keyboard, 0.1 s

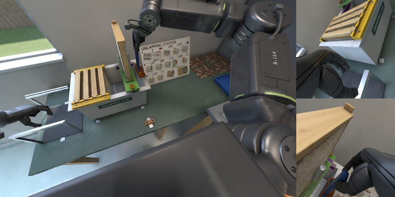R -60 280 470, -17 98 -6, -33 0 94, 14, tips 13 20 105, 13 56 106, 6 38 53, -8 36 47, -18 35 43. L -463 420 161, 0 100 0, -27 0 -96, 42, tips 13 -12 104, 20 -67 106, 5 -67 105, -8 -33 56, -18 -33 50. Base. Head -19 57. Camera 647, 0 84 54, 100 0 0

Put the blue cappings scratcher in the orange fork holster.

R> z8 thumb 0 -3 0 index 0 4 0 middle 0 -1 3 ring 0 -1 3 little 0 -1 1
